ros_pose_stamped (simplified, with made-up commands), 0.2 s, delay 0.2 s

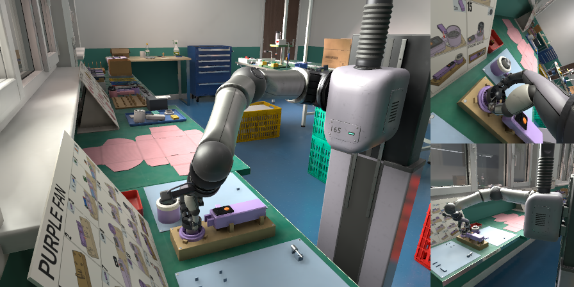R 566 -87 66, 0 0 -100, -29 -96 0, 37, tips 12 14 104, 20 63 105, 6 64 105, -8 36 47. Base. Camera 878 379 448, -59 -73 -35, -78 63 1
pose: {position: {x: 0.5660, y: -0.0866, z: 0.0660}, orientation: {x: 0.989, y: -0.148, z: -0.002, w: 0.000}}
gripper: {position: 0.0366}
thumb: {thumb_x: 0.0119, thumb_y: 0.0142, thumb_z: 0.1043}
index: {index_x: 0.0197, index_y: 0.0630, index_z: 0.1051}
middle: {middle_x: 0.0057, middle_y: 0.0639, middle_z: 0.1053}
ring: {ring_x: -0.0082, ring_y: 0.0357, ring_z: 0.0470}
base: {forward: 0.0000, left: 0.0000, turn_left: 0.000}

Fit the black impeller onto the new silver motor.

pose: {position: {x: 0.5661, y: -0.0868, z: 0.0622}, orientation: {x: 0.989, y: -0.147, z: -0.002, w: 0.001}}
gripper: {position: 0.0219}
thumb: {thumb_x: 0.0128, thumb_y: 0.0262, thumb_z: 0.1023}
index: {index_x: 0.0192, index_y: 0.0569, index_z: 0.1043}
middle: {middle_x: 0.0057, middle_y: 0.0578, middle_z: 0.1037}
ring: {ring_x: -0.0082, ring_y: 0.0357, ring_z: 0.0469}
